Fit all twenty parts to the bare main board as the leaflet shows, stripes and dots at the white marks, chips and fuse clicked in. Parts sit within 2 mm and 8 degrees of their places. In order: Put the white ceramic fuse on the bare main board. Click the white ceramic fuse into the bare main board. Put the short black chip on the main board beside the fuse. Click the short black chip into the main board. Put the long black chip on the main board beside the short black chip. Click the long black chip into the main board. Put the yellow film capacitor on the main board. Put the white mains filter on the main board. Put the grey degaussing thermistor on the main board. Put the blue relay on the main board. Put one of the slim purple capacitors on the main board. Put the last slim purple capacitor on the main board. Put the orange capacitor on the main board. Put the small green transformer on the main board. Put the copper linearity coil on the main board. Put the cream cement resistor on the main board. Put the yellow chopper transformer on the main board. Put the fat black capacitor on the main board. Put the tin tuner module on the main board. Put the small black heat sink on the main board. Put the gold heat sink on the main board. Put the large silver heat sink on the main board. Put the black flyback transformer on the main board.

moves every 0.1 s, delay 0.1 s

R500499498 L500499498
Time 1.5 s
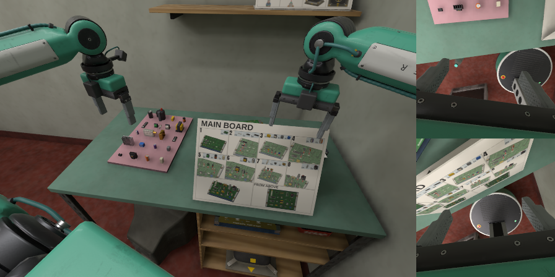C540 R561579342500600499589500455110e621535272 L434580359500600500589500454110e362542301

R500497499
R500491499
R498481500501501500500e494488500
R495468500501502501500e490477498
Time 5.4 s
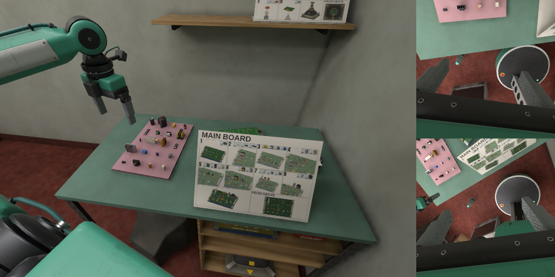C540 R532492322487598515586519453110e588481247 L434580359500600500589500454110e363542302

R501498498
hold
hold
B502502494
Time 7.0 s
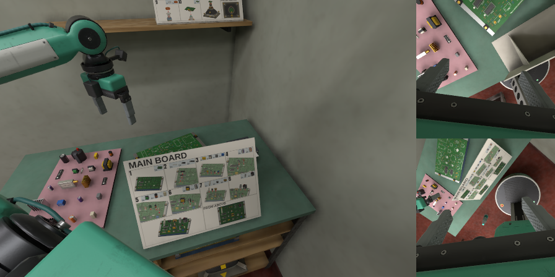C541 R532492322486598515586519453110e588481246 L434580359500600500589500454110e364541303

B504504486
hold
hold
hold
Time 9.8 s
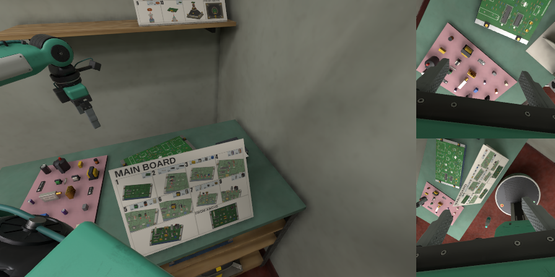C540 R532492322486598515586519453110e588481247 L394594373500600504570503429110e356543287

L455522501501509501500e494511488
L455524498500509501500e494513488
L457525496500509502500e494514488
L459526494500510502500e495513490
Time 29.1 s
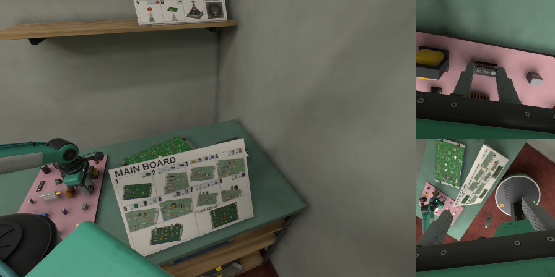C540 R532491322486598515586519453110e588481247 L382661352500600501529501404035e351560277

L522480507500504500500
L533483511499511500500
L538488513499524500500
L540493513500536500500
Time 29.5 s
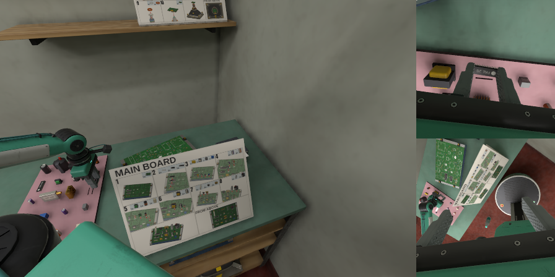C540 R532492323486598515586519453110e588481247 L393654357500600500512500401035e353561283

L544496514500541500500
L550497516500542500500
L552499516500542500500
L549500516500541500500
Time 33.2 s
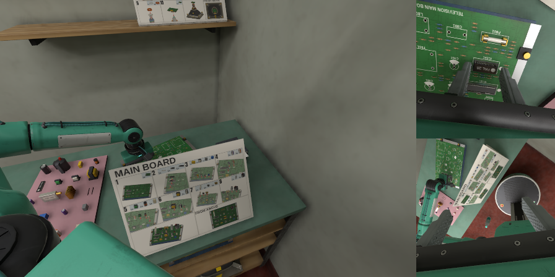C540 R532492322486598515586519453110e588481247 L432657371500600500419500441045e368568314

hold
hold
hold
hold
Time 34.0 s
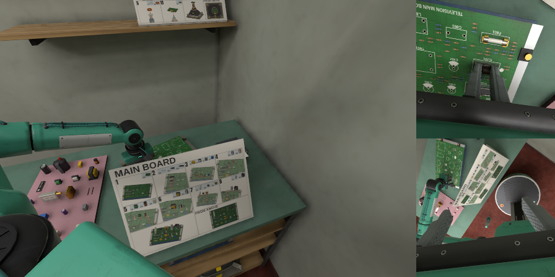C540 R532492322486598515586519453110e588481247 L432658371500600500419500441014e368568315

L500514498
L500517498
L500518498
hold
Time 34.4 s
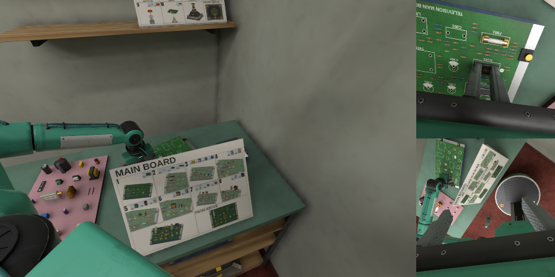C540 R532492323486598515586519453110e587481249 L432659372500600501420501441014e368568317

hold
hold
L500507498
L499496498
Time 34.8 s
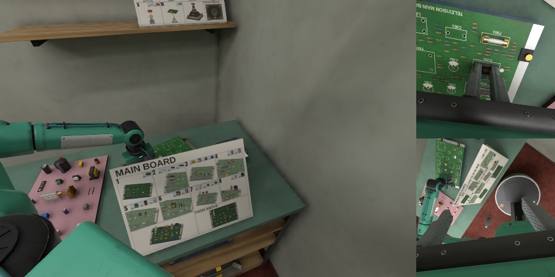C540 R532492323486598515586519453110e587481249 L432658372500600500420500441014e368568316

L495489498
L488484497
L474483493
L460486492500498500540
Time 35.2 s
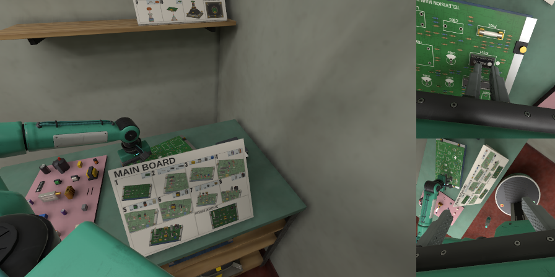C541 R532492322486598515586519453110e588481247 L427653370500600500419500441014e364566309

L449491492500485500540
L444495493500472500540
L441497493500470500522
L439497492500474501500e485496467
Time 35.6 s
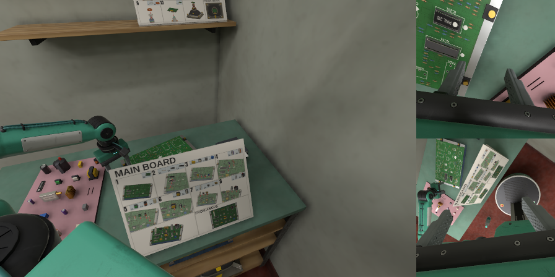C540 R532492322486598515586519453110e588481247 L404651367500600500441500419066e357563295

L439498491500478501500e487498469
L438499491500479500500e490498471
L438499491500479500500e492496474
L438499491500479501500e494497478
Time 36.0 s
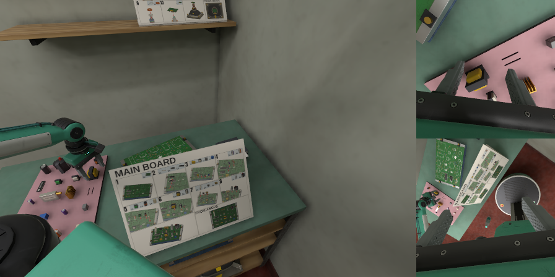C540 R532492322486598515586519453110e588481247 L378651364501600500470500405066e352562282

L439499492501480501500e495499481
L438499491501479501500
L439499491500476500500
L440500491500473500500
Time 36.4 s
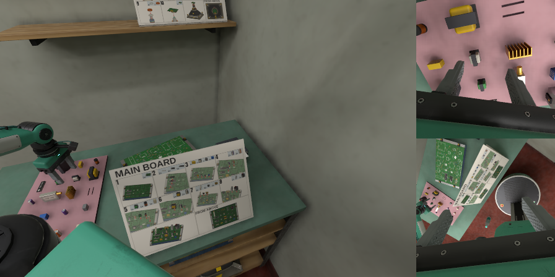C540 R532492322486598515586519453110e588481247 L349652360501600500506500400066e351561275

L446502493500476501500
L453505493500482501500
L461509494500490501500
L468511495e501507508
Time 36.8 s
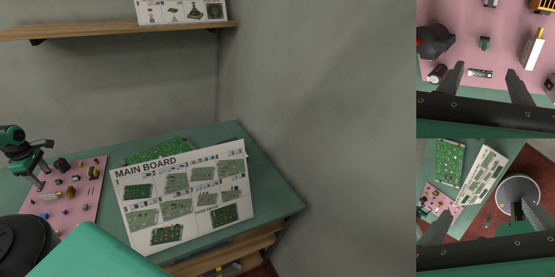C540 R532492323486598515586519453110e589481247 L332654358500600500528500404066e351562275

L481512497
L492511498
L498507499
hold
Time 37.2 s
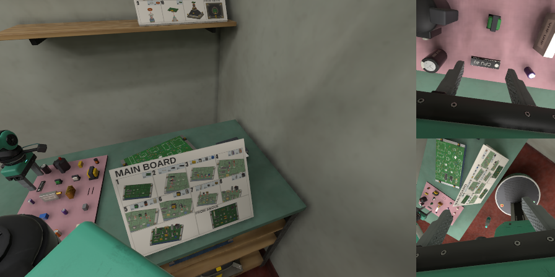C540 R532492323486598515586519453110e588481247 L327659357500600500528500404066e351563277

hold
hold
L501505498
L501511498500499500500
L500513499
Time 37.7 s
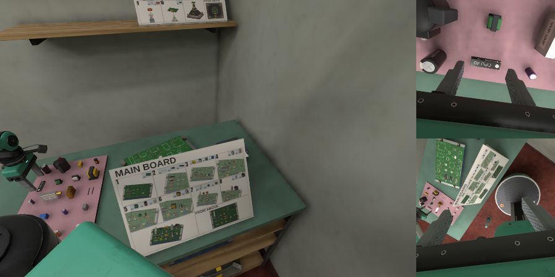C540 R532492322486598515586519453110e588481247 L327661357500600500528500404066e352563279

L500511499
L500507499
L501503498
hold
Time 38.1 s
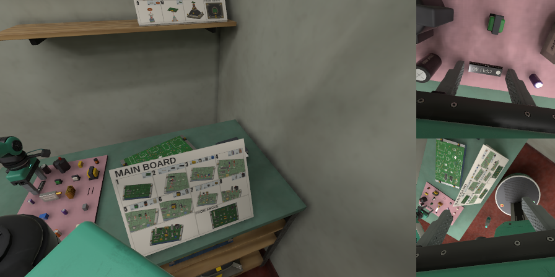C540 R532492322486598515586519453110e588481247 L326665357500600500529500404066e352564281

L501499499
L501499499500500500475
hold
hold
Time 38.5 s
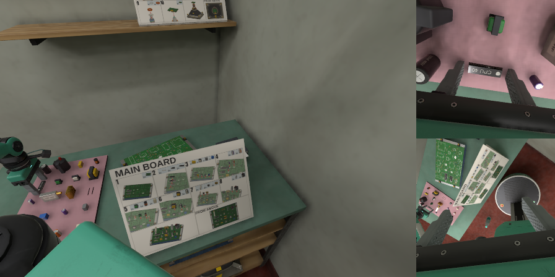C540 R532492322486598515586519453110e588481247 L327665357500600500529500404052e352564281

hold
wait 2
L500493499
L501486499
L504478500
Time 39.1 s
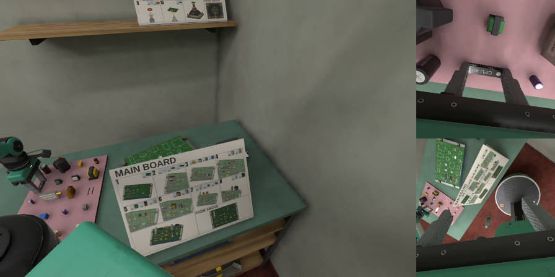C540 R532492322486598515586519453110e588481247 L327664357500600500529500404051e352563280

L511474500
L527474504
L543477509501504500500
L555483512500518500500
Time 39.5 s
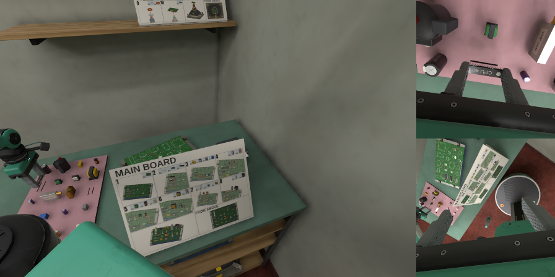C540 R532492322486598515586519453110e589481247 L334654359500600500529500404051e351561275

L560490512500530500500e501503508
L563495513500532499500
L564498513500527499500
L565499513500524499500
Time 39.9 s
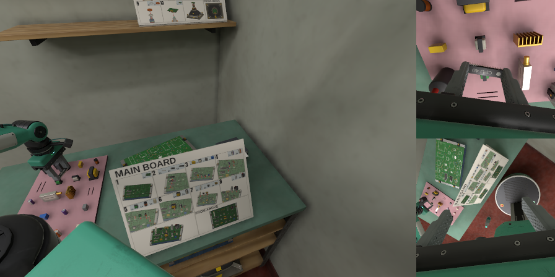C540 R532492323486598515586519453110e588481247 L362651365500600500486500401051e352562280

L565499514500523500500
L565498514500523500500
L565499513500523500500
L565499513500525499500
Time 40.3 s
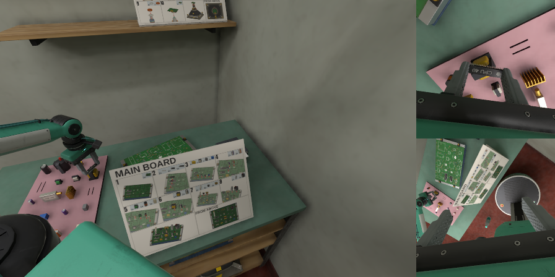C540 R532492322486598515586519453110e588481247 L386651371499600500458500409051e356563292

L565499513500527499500
L560501512500528500500
L553503511500526500500
L546505509500516500500
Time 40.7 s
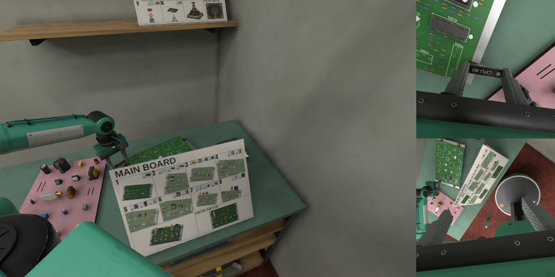C540 R532492322486598515586519453110e588481247 L411652377499600500426500433051e363566307

L538507507500506500500
L524510504
L512511501
L504507499
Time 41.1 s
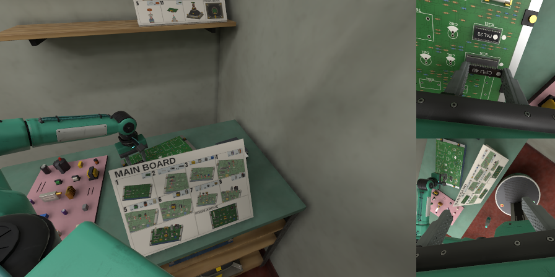C541 R532492322486598515586519453110e588481247 L425656380499600500420499440051e368568315

hold
hold
hold
L501499499
L501500499
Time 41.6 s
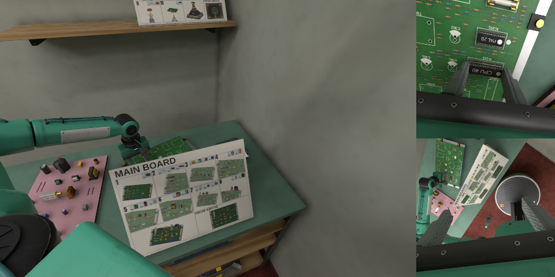C540 R532492322486598515586519453110e588481247 L425657380500600500420500440051e369568315

L500502499
L500502499
L500503499
L501503499
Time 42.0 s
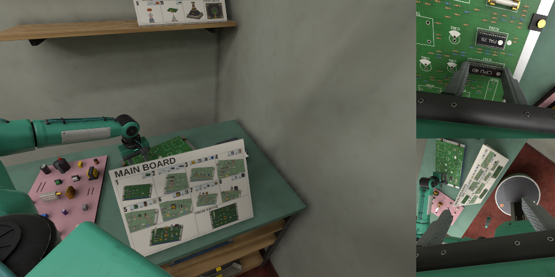C540 R532492322486598515586519453110e588481247 L425658380499600500420500440051e369569316

L501503499
L501502499
L500502499
hold
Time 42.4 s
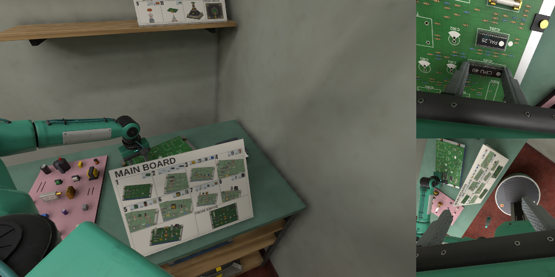C540 R532492322486598515586519453110e588481247 L425659380499600500420500440051e369569316

hold
L500502498500500500510
hold
hold
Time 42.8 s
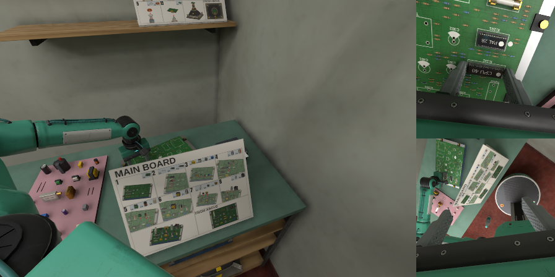C540 R532492322486598515586519453110e588481247 L425660380500600500420500440061e369569316

hold
L501495499
L500489499
L500488499
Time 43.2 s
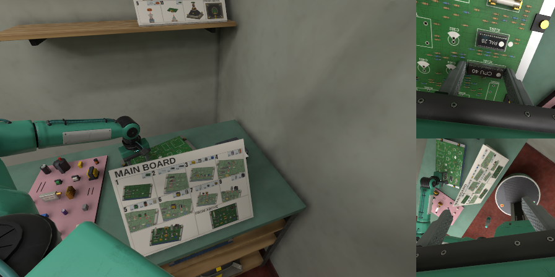C540 R532492322486598515586519453110e588481247 L425658380500600500420500440061e369569316

hold
hold
L500498500500500500460
L500498499500500500460
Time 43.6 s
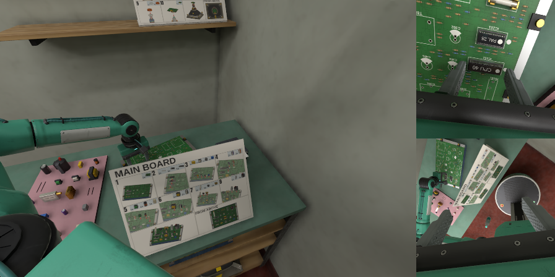C540 R532492322486598515586519453110e588481247 L425657380500600500420500440061e369568315

L500498499500500500460
L501499499500500500475
L501499499
hold
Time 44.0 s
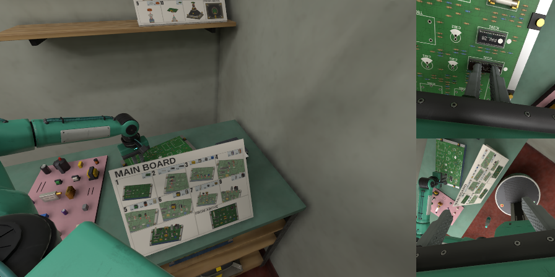C540 R532492322486598515586519453110e588481247 L425657380500600500420500440015e369568315

hold
L500502499
L500505499
L500507498
L500509498
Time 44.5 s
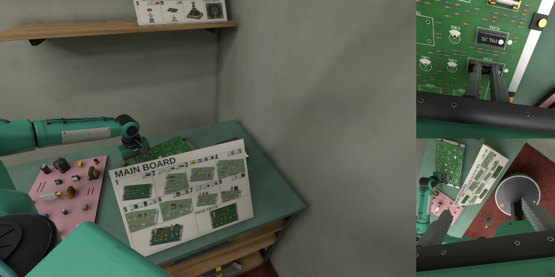C540 R532492322486598515586519453110e588481247 L425658380500600500420500440015e369569316

L500514498e504500506
L500517498
L500518498
hold
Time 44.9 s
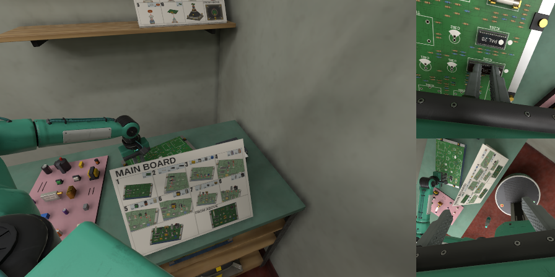C540 R532492323486598515586519453110e587481249 L425659382500600501420500440015e369568318

L500518498
hold
L500516498
L500507498
L499496498
